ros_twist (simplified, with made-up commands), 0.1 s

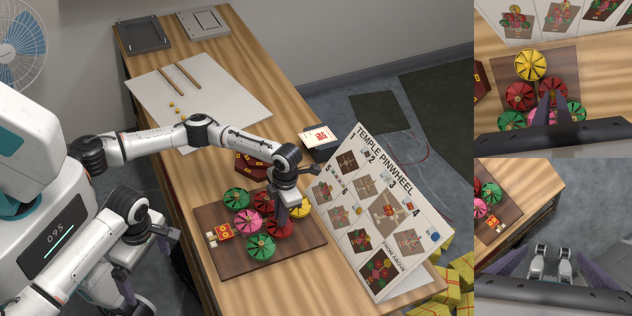R 372 32 236, 0 0 -100, 0 -100 0, 128. L 550 413 82, 0 0 -100, 73 -68 0, 15. Base. Camera 782 -336 1160, -31 62 -73, 90 44 0

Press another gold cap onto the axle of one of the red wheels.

right_twist: {linear: {x: 0.000, y: 0.000, z: 0.000}, angular: {x: 0.00, y: 0.00, z: 0.00}}
right_gripper: {position: 0.128}
left_twist: {linear: {x: 0.000, y: 0.000, z: -0.010}, angular: {x: 0.00, y: 0.00, z: 0.00}}
left_gripper: {position: 0.028}
cmd_vel: {linear: {x: 0.000, y: 0.000}, angular: {z: 0.00}}
